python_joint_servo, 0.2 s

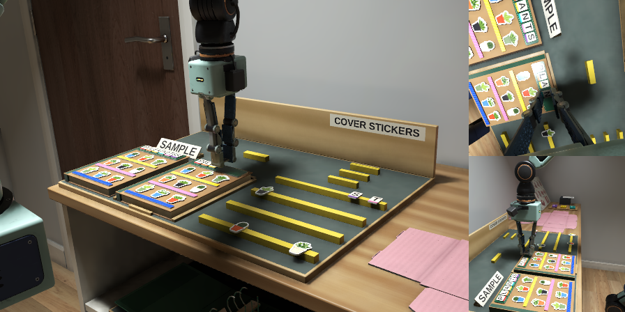R joints -11 43 7 91 -6 47 -76, 554 148 64, 0 0 -100, 99 10 0, 21. Torso joints 345. Camera -84 -603 400, 63 71 -33, 73 -68 -6
arm.servo_j([-0.189, 0.750, 0.119, 1.589, -0.106, 0.813, -1.324])
arm.gripper.move(0.021)
torso.move(0.345)

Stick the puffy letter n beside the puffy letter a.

arm.servo_j([-0.189, 0.761, 0.119, 1.591, -0.107, 0.800, -1.323])
arm.gripper.move(0.019)
